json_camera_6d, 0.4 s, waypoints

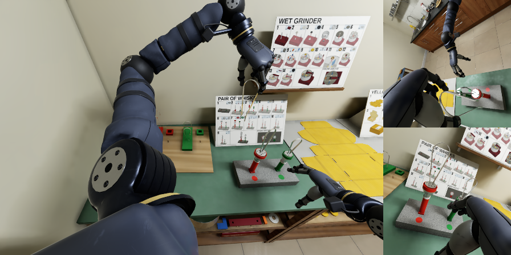R 361 206 506, -24 51 82, 18 -81 56, 96, tips 15 -12 123, 21 106 124, 4 106 125, -13 107 122, -28 104 102. L 192 -132 465, 20 62 76, -59 -54 60, 36, tips 15 -11 125, 15 -79 125, 6 -45 63, -10 -43 56, -22 -42 51. Base. Head 61 42. Camera 679, 0 -75 -67
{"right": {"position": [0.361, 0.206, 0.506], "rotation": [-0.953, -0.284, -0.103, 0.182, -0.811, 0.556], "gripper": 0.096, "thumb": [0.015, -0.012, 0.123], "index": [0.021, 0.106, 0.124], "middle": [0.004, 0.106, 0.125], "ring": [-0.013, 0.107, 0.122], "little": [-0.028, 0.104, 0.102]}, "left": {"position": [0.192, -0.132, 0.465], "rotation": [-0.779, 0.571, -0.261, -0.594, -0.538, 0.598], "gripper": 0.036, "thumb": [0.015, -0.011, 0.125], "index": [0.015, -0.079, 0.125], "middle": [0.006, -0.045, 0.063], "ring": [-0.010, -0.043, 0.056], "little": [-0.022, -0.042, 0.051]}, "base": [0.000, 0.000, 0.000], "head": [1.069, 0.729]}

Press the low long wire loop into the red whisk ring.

{"right": {"position": [0.361, 0.206, 0.506], "rotation": [-0.953, -0.285, -0.103, 0.182, -0.811, 0.555], "gripper": 0.096, "thumb": [0.015, -0.012, 0.123], "index": [0.021, 0.106, 0.124], "middle": [0.004, 0.106, 0.125], "ring": [-0.013, 0.107, 0.122], "little": [-0.028, 0.104, 0.102]}, "left": {"position": [0.277, -0.128, 0.420], "rotation": [-0.849, 0.500, -0.171, -0.476, -0.585, 0.657], "gripper": 0.021, "thumb": [0.016, -0.024, 0.124], "index": [0.016, -0.067, 0.124], "middle": [0.006, -0.045, 0.063], "ring": [-0.010, -0.043, 0.056], "little": [-0.021, -0.042, 0.051]}, "base": [0.000, 0.000, 0.000], "head": [1.069, 0.729]}
